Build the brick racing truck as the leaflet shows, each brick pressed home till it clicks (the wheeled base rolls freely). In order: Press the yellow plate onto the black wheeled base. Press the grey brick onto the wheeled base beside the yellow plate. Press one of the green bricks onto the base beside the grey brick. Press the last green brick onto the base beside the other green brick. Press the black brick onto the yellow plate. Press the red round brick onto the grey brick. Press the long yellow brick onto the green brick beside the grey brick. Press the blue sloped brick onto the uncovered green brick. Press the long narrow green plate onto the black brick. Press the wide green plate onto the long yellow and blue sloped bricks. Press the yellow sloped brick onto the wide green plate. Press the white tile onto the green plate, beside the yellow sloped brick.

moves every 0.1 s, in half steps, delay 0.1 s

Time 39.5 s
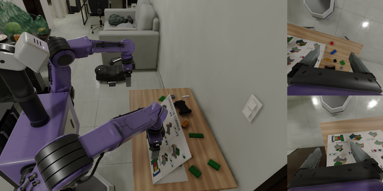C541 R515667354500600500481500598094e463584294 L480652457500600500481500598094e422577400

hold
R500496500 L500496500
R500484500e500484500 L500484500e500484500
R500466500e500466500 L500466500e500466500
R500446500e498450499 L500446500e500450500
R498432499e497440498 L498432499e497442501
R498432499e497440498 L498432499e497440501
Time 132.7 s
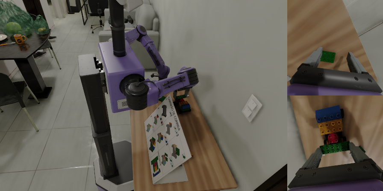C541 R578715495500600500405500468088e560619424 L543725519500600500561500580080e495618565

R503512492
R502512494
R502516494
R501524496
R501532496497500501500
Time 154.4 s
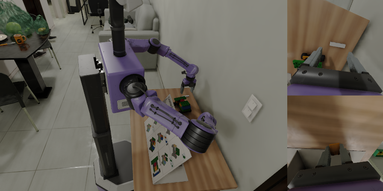C541 R578714392483598494531500405030e550614335 L595721516499600499597501526080e521632536

R506442636501568503500e552468568 L502528505
R507454645501572503500e557468582
R508464650502576501500e556472591
R507470651500576500500e552476598 Le498506499
R507476651501578498500
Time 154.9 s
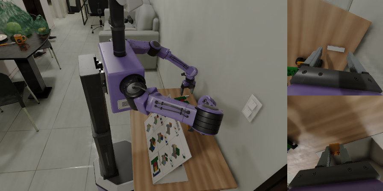C541 R579705418481598502485499401030e561608351 L595725517500600500597500526080e522634535

R509482652501578498500
R509484652503578499500
R511488653502578501500e530486617
R511490653502578501500e523490619
R509494652502580501500e515492622
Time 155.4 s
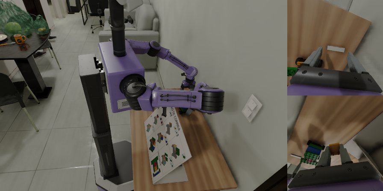C541 R581702450485598512435499424030e568605373 L595725517500600500597500526080e521634535

R509498650501578498500e508494626
R511504646501576498500
R510512636501570498500
R508524607503556499500
R505534574503538499500
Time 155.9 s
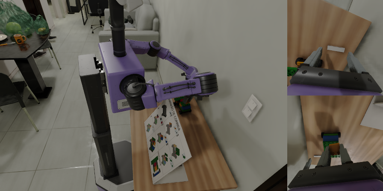C541 R583703474492598516409499458030e568605396 L595725517500600500597500526080e521634535

R505536540503522499500
R505530517
R502520505
R500514500
R500508500
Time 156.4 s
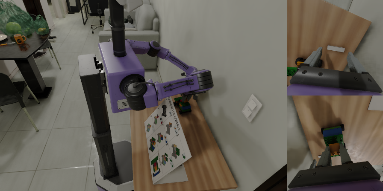C541 R583709479494598518405500467030e568608402 L595725517500600500597500526080e521635535

hold
hold
L500500500
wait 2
R501504498
R503506497500502500500
R503510497
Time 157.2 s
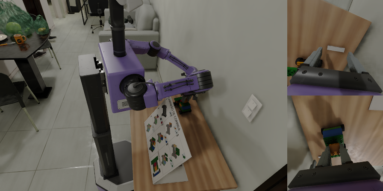C541 R583710479494598518405500467030e568608402 L595725517500600500597500526080e521635535

R503512499
R501512498
R500512500
R498512499
R498516499
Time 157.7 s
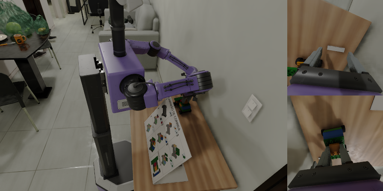C541 R584711479494598518405500468030e568609403 L595725517500600500597500526080e521635535

R498524499
R498530499
R499534497
hold
R499524496
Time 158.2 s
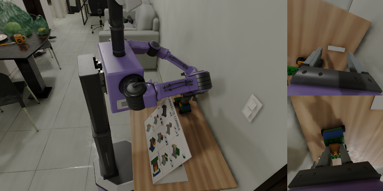C541 R584711479494598519405500469030e568610403 L595724517500600500597500526080e521635535

R499516496e502508501
R499514497e501504498
Re501508496
hold
hold
